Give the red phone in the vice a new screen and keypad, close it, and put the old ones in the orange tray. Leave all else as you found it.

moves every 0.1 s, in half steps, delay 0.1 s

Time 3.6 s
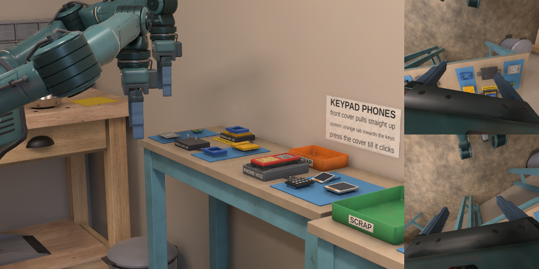C512 R460567584501600500484500599110e442524512 L471561671500600500486500599110e409519713

hold
B504500502
B514499507
B527498515
B540498523
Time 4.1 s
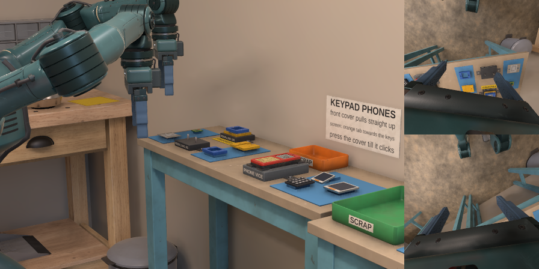C512 R463566586501600500483500599110e444524513 L473561673500600500484500599110e411519714

B551498528
B560498532
B564498535
B564498536
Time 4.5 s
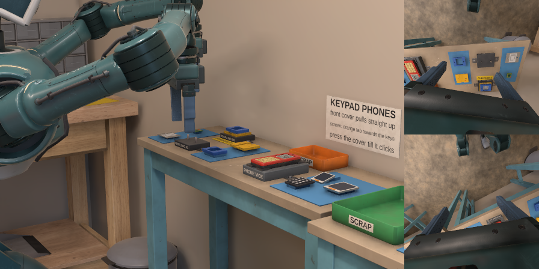C512 R487567598501600500475500597110e471524522 L489561685500600500476500597110e422519720

B562498534
B556498531
B548498527
B537498521
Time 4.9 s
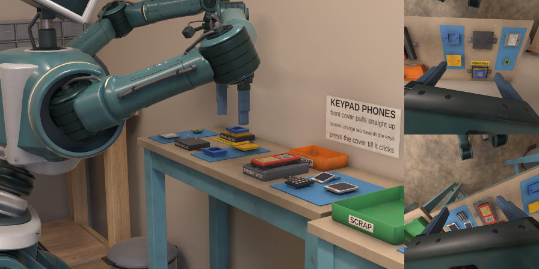C512 R512567614500600500466500594110e505524538 L506561701500600500467500594110e436519729

B524498514
B510499506
hold
hold
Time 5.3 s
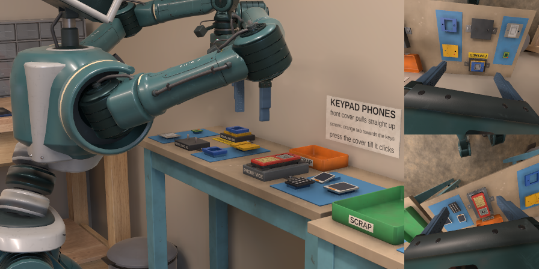C512 R521567620500600500462500593110e519524545 L511561707499600500463500593110e442519734

hold
hold
hold
hold
R513504489500498500460 L506504485500498500460
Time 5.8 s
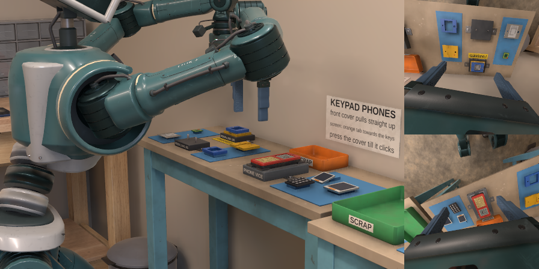C512 R520567620501600500462500593110e518524545 L510561706500600500464500593110e441519734

R531508477500496500460 L513510464500498500460
R552516458500494500460 L522518438500496500460
R568520445500492500460 L529524419500494500464
R580524436500490502460 L532528407500494500500e552494458
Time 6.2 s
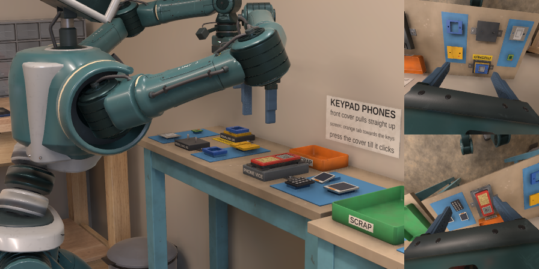C512 R526568615501600500460500592091e518527541 L513563700500600500462500592091e445519731

R583526433500490500468 L534530401500494500500e554494450
R585524433500490500500 L534530401500494500500e556498444
R583522434500490500500 L534530401498494500500e557502440
R577522439500490500500 L536530400499492498500
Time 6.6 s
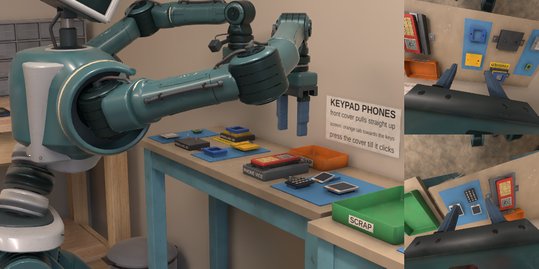C512 R543573602500600501453499588055e516533532 L520569679499600501458499591064e457518721

R567520447498492500500 L535530402500492498500
R549514461 L534528401500494500500
R534508474 L534528401498494500500e549512422
R516504487500500498500 L534530401498494500500e544514416
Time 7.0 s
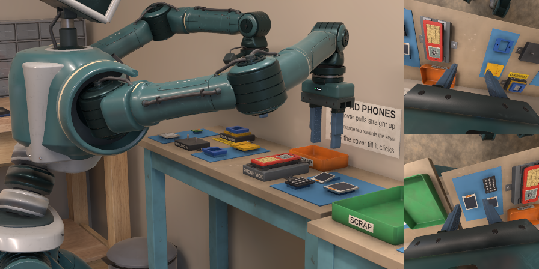C512 R557577591499600500449500586050e516537530 L527575658500600501453499588064e469520706

R505502497 L535532404500494498500
R500500500 L530538417500494498500
L523542434
L514540460
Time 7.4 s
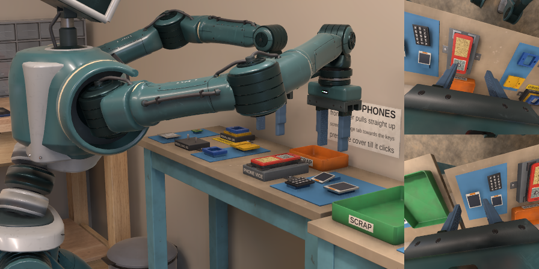C512 R560578589500600500449500586050e516537529 L534582639500600501449499586064e477525688

L507534481
L501520496
hold
hold
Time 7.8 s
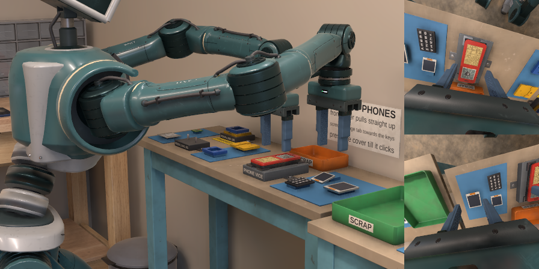C512 R560578589500600500449500586050e516537529 L536589633500600500449500586064e480529683

hold
L500502498500500500495
L501506494
L500510494500502502500
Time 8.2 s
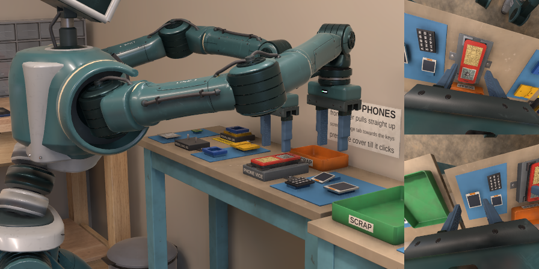C512 R559578589500600500449500586050e516537529 L536590633500600500449500586059e480529684

L499514496
L500516498
L500516498
L500514500e500502500
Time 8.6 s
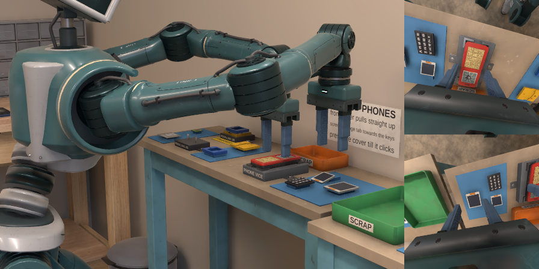C512 R559578589500600500449500586050e516537529 L536593632499600500449500586059e481531683

L500514500e498498500
L500510500
L500508500
L500506500
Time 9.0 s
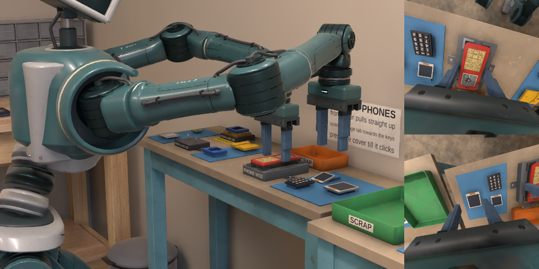C512 R559578589500600500449500586050e516537529 L536595632500600500449500586059e481531682

hold
hold
hold
L500500500500500500482
hold
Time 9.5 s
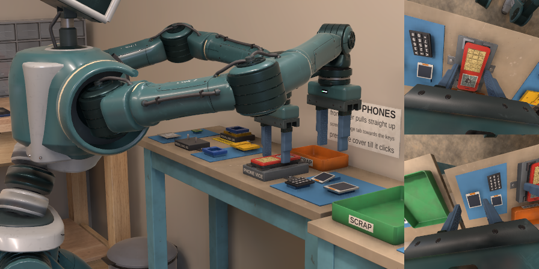C512 R559578589500600500449500586050e516537529 L536596632500600500449500586059e481532683

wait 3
L500500500500500500492
hold
hold
L500494500
L500488500
L500482500
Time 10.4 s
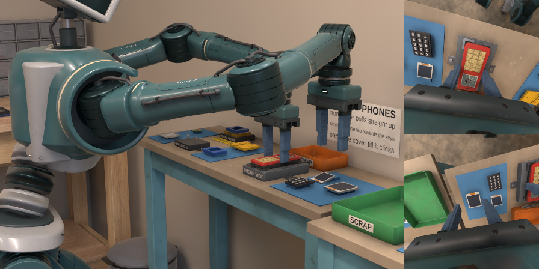C512 R559578589500600500449500586050e516537529 L536596632499600500449500586049e481532682

L500476500
L500482500
L500482500
L500482500
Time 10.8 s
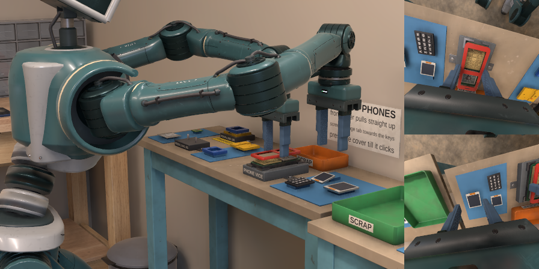C512 R559578589500600500449500586050e516537529 L536592632500600500449500586049e480530682

L500484500
L500490500
hold
hold
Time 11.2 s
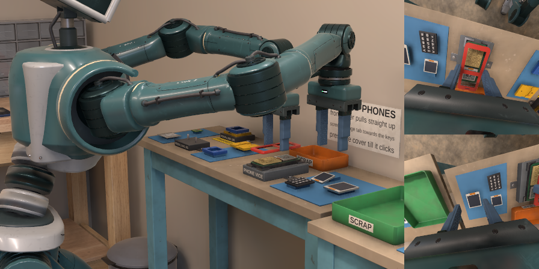C512 R559578589500600500449500586050e516537529 L536589632500600500449500586049e480529682

hold
R494504517 L490500514
R486508540 L479498532
R474514568e516490535 L465496557
R467518589 L453498572
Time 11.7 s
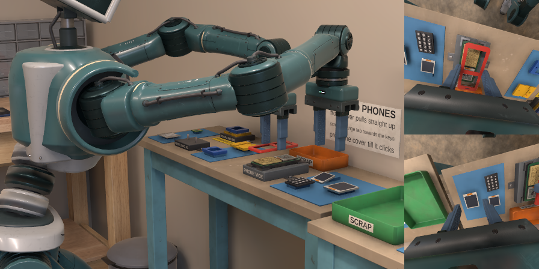C512 R558579592500600500449500586050e517537531 L534589635500600500449500586049e479528686

R462520600 L443500585e457476596
R461522606 L440500590500500500500e449478594
R461522606 L440498590e444484591
R461522604500500500500 L440500588e441492586
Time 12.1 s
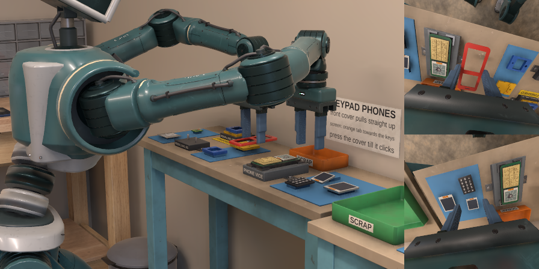C512 R551583613500600500448500586050e521536543 L523588652501600500449500586049e470523706

R465524596 L446500581e442494574
R471528581 L453500571e447498561
R480530555 L466500553e458500545
R489528528 L477502535
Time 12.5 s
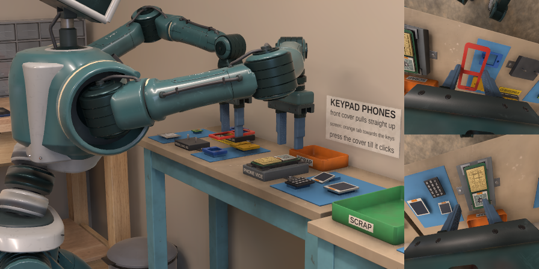C512 R543588633500600500449500586050e525536560 L511588669501600500449500586049e458522722

R498518510 L490500516
R500506502
R500500500 L500500500
hold
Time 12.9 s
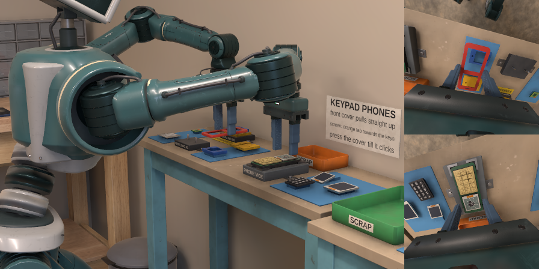C512 R541592636500600500449500586050e525538563 L508588674500600500449500586049e455522726

R500500500500500500497 L500500500
R502506500
R502512500
R502514500
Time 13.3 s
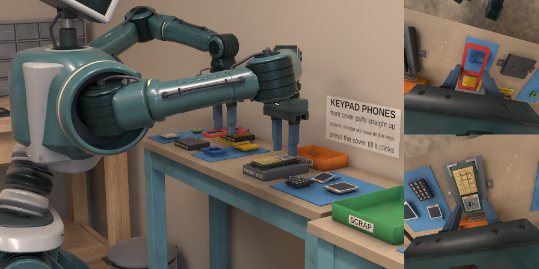C512 R542593637500600500449500586047e525538563 L508588674500600500449500586049e455522726

R500510500
R500508500
R500508500
R500506500
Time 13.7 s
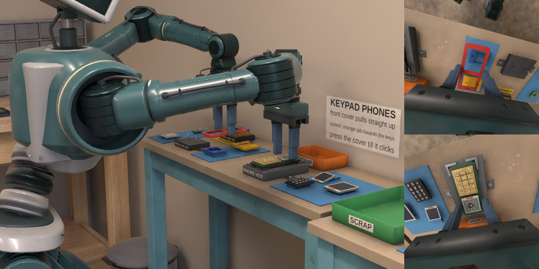C512 R542595637500600500448500586047e526539563 L508588674500600500449500586049e455522726

hold
hold
R500500500500500500488
hold
hold
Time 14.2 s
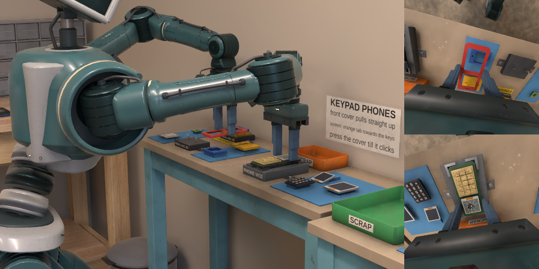C512 R542595637500600500449500586045e526540563 L508588674500600500449500586049e455522726

hold
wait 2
R500492500
R504482501
R519476507500500498500
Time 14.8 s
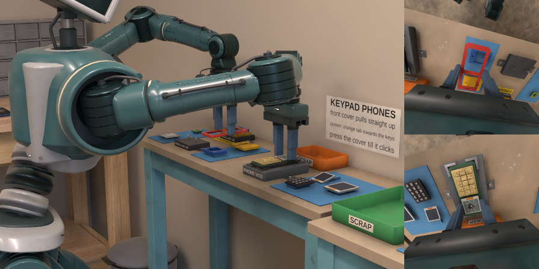C512 R542595637500600500449500586037e526539563 L508588674500600500449500586049e455522726

R537476516
R563482527503500497500
R582492533503500495500
R582504533503500495500
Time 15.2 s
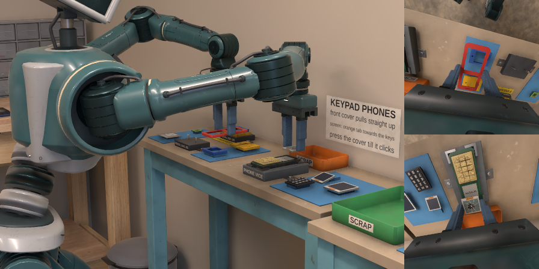C512 R549590640501600501449500586037e525538568 L508588674500600500449500586049e455522726

R571510529501500494500
R548516521
R528520511
R512516503
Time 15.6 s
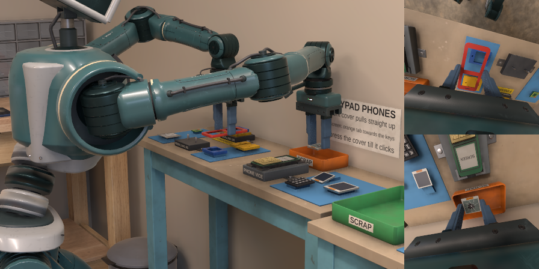C512 R564592646504600502449500586037e525540579 L508588674500600500449500586049e455522726

hold
R500500500
hold
R500502500
R500512500
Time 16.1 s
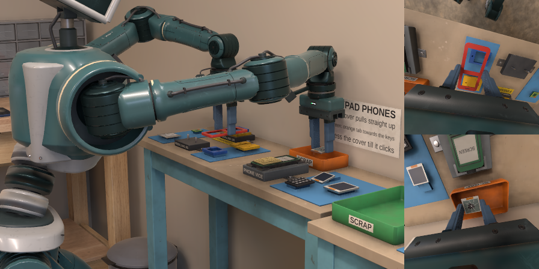C512 R565594646504600502449500586037e525542580 L508588674500600500449500586049e455522726

R500524500
R500530500
R500526500
R500520500
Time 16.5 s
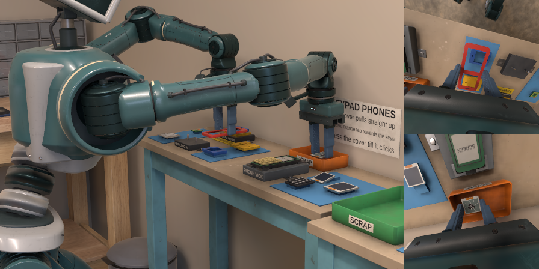C512 R565598646504600502449500586037e525543580 L508588674500600500449500586049e455522726

R500514500
R500510500
R500508500
hold
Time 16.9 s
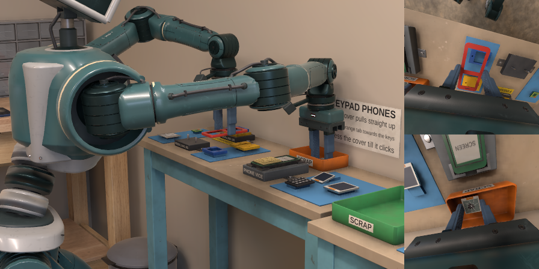C512 R565601646504600502449500586037e525545580 L508588674500600500449500586049e455522726

R500502500500498500506
hold
hold
hold
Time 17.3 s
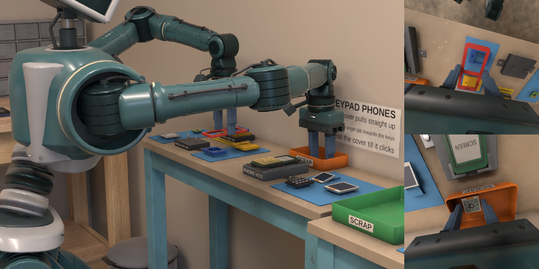C512 R565602646504600502448500585043e525545580 L508588674500600500449500586049e455522726

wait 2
R500490500
R500478500
R500464500
R496458499500500500508
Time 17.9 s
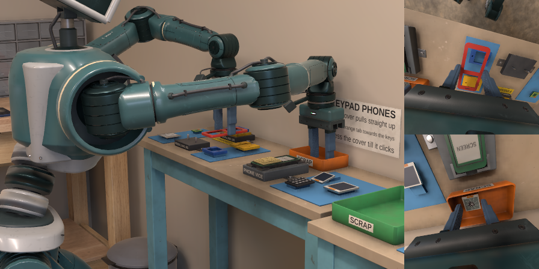C512 R565599646504600502448500585043e525544580 L508588674500600500449500586049e455522726

R478456490
R455462480500500502500e501470457
R432476468499500504500e502472443
R415492460
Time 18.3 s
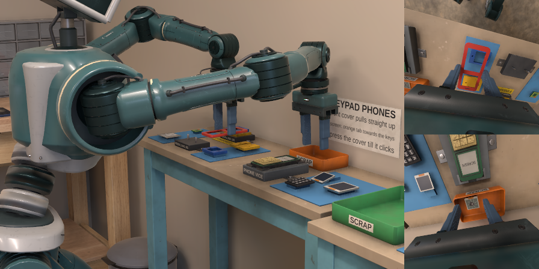C512 R559590643504600502448500585051e525539575 L508588674500600500449500586049e455522726

R408500456497502505500
R408500458
R415502462499500506500
R428506467
